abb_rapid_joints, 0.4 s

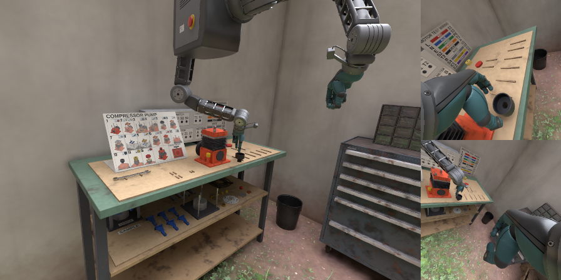R joints 116 -3 133 133 101 80 6, 295 -379 382, 0 1 -100, 65 76 0, 7, tips 17 31 106, 18 62 107, 7 44 74, -10 40 66. L joints -10 12 -40 94 -33 -88 106, 326 157 94, -1 0 -100, -49 -87 1, 68, tips 15 -5 124, 24 -89 125, 6 -88 125, -10 -40 66. Torso joints 698. Base. Camera -383 -803 425, 46 86 -24, 89 -46 6
T_ROB_R: MoveAbsJ [116.4,-2.8,132.8,133.0,101.2,79.6,5.5], vmax, fine, tool0;
T_ROB_R: g_MoveTo 6.6;
T_ROB_R: Set_thumb [17.3,31.3,105.9];
T_ROB_R: Set_index [18.2,62.2,107.3];
T_ROB_R: Set_middle [6.6,43.7,73.9];
T_ROB_R: Set_ring [-9.8,40.4,65.7];
T_ROB_L: MoveAbsJ [-9.9,12.1,-40.5,93.6,-33.0,-87.6,106.3], vmax, fine, tool0;
T_ROB_L: g_MoveTo 68.2;
T_ROB_L: Set_thumb [15.0,-5.2,124.2];
T_ROB_L: Set_index [23.6,-88.5,125.2];
T_ROB_L: Set_middle [6.3,-88.4,125.3];
T_ROB_L: Set_ring [-9.8,-40.5,65.9];
Set_torso [698.3];
Set_base [0.0,0.0,0.0];

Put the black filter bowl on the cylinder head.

T_ROB_R: g_MoveTo 6.1;
T_ROB_R: Set_thumb [17.4,31.4,105.9];
T_ROB_R: Set_index [18.2,61.7,107.2];
T_ROB_R: Set_middle [6.6,43.7,73.3];
T_ROB_R: Set_ring [-9.9,40.4,65.8];
T_ROB_L: MoveAbsJ [-8.4,11.6,-40.8,90.7,-32.6,-86.2,106.8], vmax, fine, tool0;
T_ROB_L: g_MoveTo 68.6;
T_ROB_L: Set_thumb [15.1,-5.0,124.2];
T_ROB_L: Set_index [23.5,-88.4,125.0];
T_ROB_L: Set_middle [6.3,-89.1,125.3];
T_ROB_L: Set_ring [-9.8,-40.4,66.0];
Set_base [-0.1,-0.1,0.0];
